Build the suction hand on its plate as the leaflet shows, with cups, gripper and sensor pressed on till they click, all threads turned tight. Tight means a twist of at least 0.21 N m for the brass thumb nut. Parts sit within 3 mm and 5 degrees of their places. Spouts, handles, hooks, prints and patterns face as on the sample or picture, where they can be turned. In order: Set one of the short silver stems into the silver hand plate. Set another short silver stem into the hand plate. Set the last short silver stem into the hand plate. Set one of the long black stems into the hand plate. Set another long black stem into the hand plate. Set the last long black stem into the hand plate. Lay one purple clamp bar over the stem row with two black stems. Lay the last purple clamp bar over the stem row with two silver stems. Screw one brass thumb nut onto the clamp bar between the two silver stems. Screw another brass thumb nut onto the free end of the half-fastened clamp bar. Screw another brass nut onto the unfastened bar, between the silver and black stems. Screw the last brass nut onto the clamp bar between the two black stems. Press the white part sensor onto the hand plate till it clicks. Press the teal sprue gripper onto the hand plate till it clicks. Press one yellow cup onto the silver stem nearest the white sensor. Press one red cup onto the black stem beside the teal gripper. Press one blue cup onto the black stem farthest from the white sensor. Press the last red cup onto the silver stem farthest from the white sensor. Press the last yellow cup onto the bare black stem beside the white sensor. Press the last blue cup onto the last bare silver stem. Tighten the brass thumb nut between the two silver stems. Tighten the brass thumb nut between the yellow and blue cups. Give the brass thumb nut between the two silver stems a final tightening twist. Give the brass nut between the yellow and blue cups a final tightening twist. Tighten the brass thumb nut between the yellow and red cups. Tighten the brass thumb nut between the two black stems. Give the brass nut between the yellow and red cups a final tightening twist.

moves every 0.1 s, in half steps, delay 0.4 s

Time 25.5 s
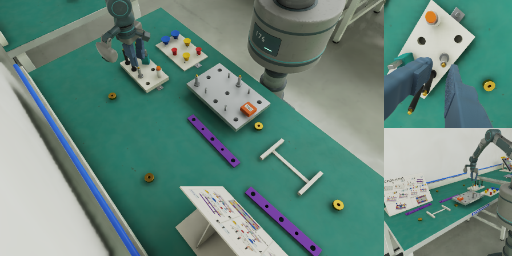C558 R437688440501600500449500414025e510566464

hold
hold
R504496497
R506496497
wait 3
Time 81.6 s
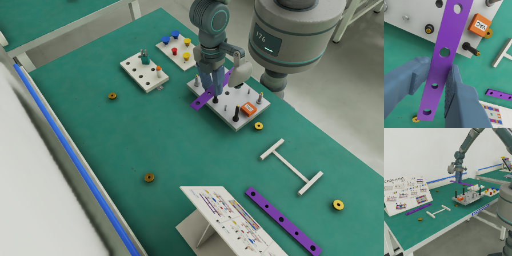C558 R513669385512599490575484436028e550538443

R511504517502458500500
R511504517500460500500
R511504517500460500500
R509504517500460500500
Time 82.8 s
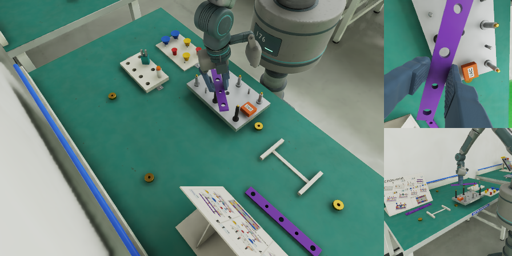C558 R519673394516599503598484515028e551538442

R506506511500464500500
R503506510500472500500
R503504508500480502500
R503504506500486502500
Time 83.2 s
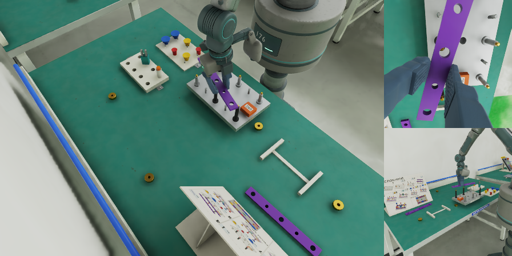C558 R520675396514599507589484542028e551539440

hold
R500498502500498500500
hold
hold
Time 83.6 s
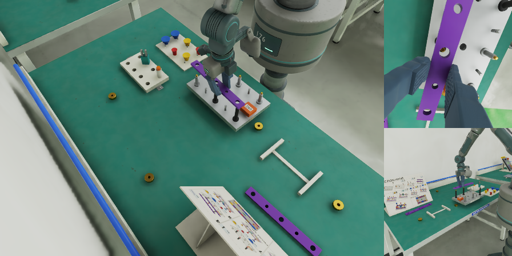C558 R521677398513599510578484560028e551540439

hold
R502506502
R504518501
R504530501
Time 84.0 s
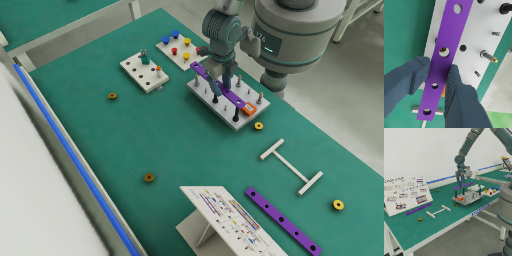C558 R521677398512599510576484562028e551540439

R502534502
R500536502
R500536502
R500536502
R500534502
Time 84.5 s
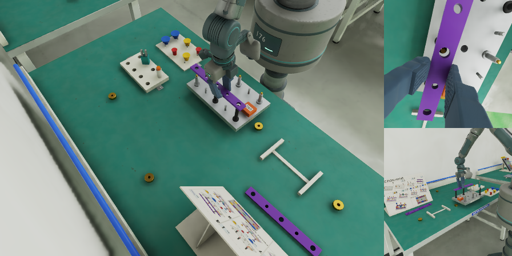C558 R521681398512599510577484562028e550542437

R501534504
R500532502
R501526504
R500518502
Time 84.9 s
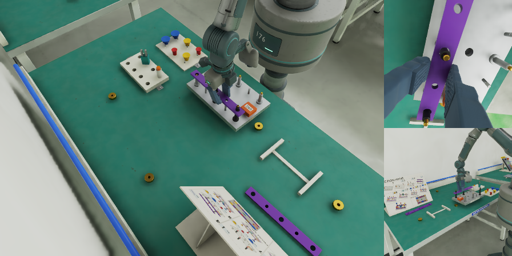C558 R521689398512599510577484562028e548546434

R500514502
R502512502
R502506502
hold
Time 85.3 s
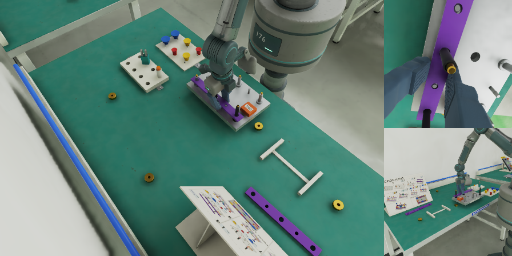C558 R521696398512599510577484562028e545551431

hold
R500498502
hold
hold
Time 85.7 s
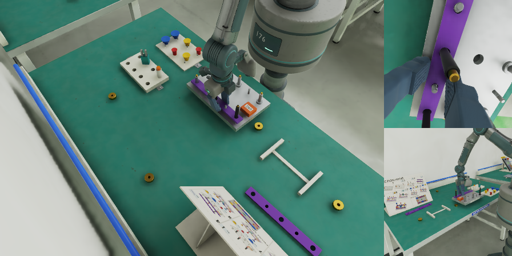C558 R521698398512599510577484562028e545553430

hold
R500496502
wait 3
R502498502500500500510
R503500504500500500509
R503502504
hold
hold
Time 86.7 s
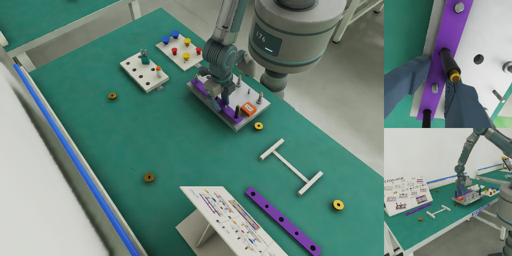C558 R521698398512599510577484562028e544553430

R503498504
hold
R503498504
hold
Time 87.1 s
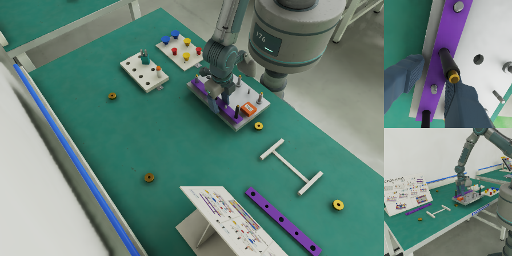C558 R522699398512599510577484562037e544553429

hold
R500496502
R500488502
R500478502
R503460504
R503444504
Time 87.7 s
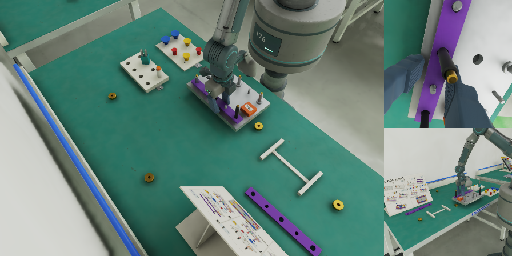C558 R522699398512599510577484562037e544553429

R500424502
R500416502
R500420502
R500434502
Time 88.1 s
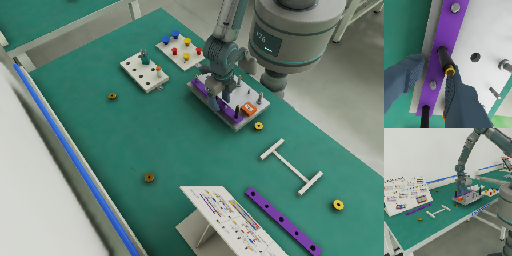C558 R522695398512599510577484562037e546550431

R500456502
R500474502
hold
hold
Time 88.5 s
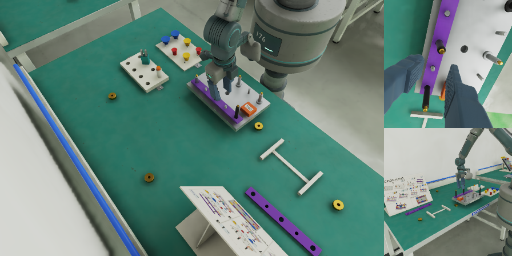C558 R522680398512599510577484562037e551541438

hold
B500501500
B499508500
B498520500
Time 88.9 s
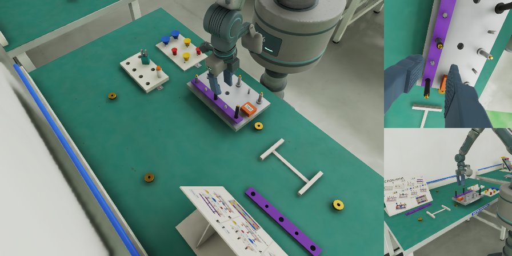C558 R522674398512599510577484562037e553538441

B496536500
B494549500
B493558500
B493563500
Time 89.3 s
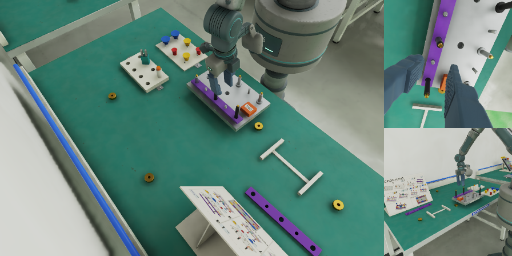C558 R523674397513599510576484562037e554538440

B493564500
B493560500
B494552500
B495540500
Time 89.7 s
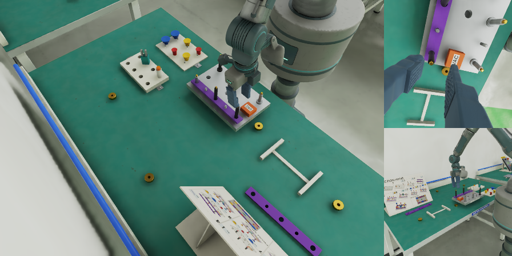C558 R537674383512599510577484562037e566538427

B497526500
B498511500
hold
hold
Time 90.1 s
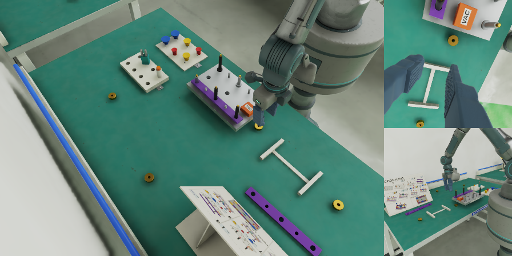C558 R554674366512599511577484562037e583538410

hold
hold
hold
hold
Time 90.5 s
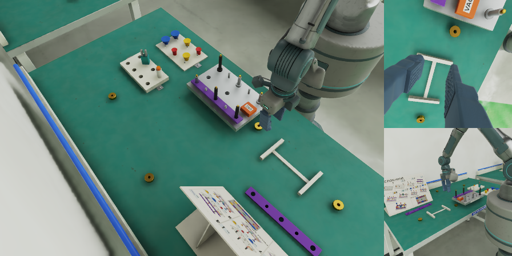C558 R557674363512599510577484562037e588538405

R500498502
R503500493
R505504481
R509512462500498500500
R510518444
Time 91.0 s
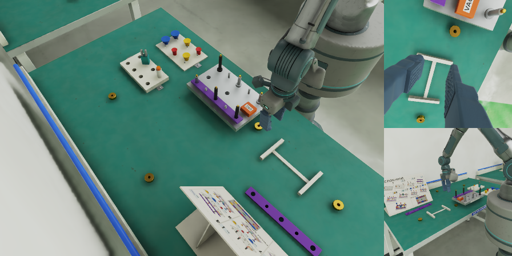C558 R557674363512599510577484562037e588538405

R513526425500498500500
R515530411500498500500
R518534402498496500500
R518536400
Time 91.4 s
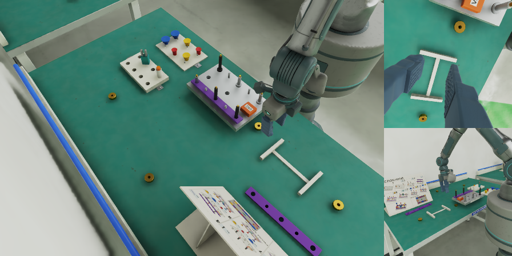C558 R558676358512599511576484563037e588540403

R520536400498498500500
R518536400
R518536400498498500500
R516536401
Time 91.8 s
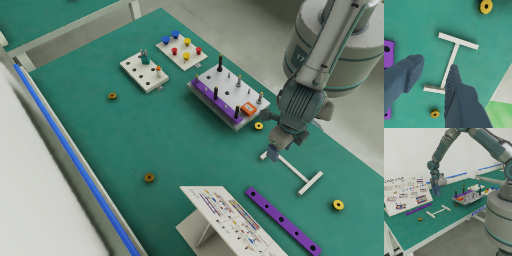C558 R561682339512599511575484564037e588550391

R518536402498498500500
R517536407498498500500
R514534419
R510530434496498501500
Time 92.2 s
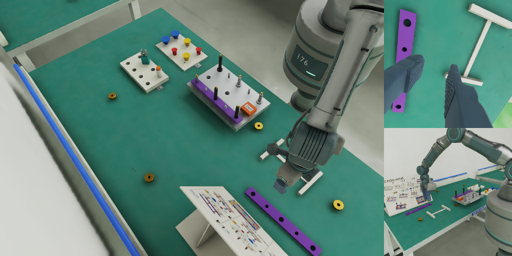C558 R564690318512599512574483565037e589565379

R508522456
R504514475498498500500
R503504490
hold
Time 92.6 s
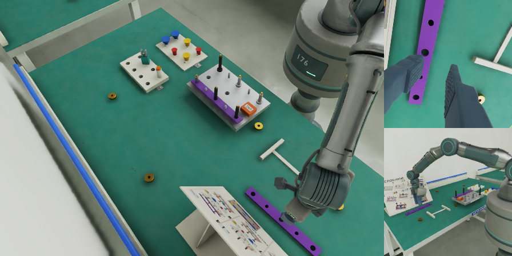C558 R567698300511599512573483566037e592583369

R500496502
hold
hold
R496490503
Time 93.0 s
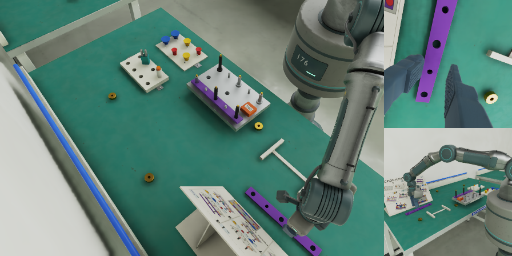C558 R567701295511599512572484567037e592593366

R494486503
R492492501498498500500
R494502503
R496506503
hold
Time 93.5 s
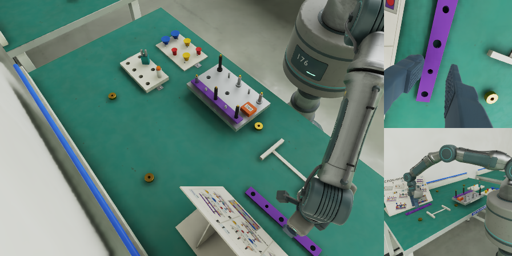C558 R567701295511599512572484567037e592593366

hold
hold
R503506504
R503520504
